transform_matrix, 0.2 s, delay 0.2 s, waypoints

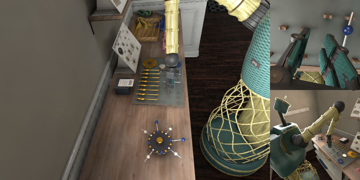R 553 -249 69, 1 1 -100, -55 -84 -1, 29. Camera 869 554 966, -4 -68 -73, -97 20 -13
matrix: 0.837 -0.546 0.007 0.553 -0.547 -0.837 0.008 -0.249 0.002 -0.010 -1.000 0.069; gripper: 0.029

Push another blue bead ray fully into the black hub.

matrix: 0.932 -0.363 0.003 0.518 -0.363 -0.932 -0.006 -0.304 0.005 0.005 -1.000 0.063
